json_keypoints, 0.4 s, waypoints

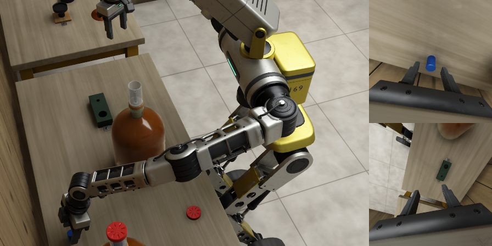R 413 -277 1047, 0 0 -100, 79 62 0, 56. L 670 241 743, 29 6 -96, -21 98 0, 54. Base. Camera 568 1033 2079, -19 -63 -75, -96 27 2
{"right": {"points": [413.3, -277.4, 1167.2, 383.4, -300.5, 1047.2, 442.7, -253.7, 1047.2]}, "left": {"points": [635.6, 233.4, 857.4, 662.4, 276.9, 742.7, 677.6, 204.6, 742.6]}, "base": [0.0, 0.0, 0.000]}

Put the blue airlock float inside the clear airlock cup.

{"left": {"points": [635.6, 233.1, 857.3, 664.1, 268.9, 742.6, 676.0, 212.2, 742.5]}, "base": [-0.1, 0.0, 0.000]}
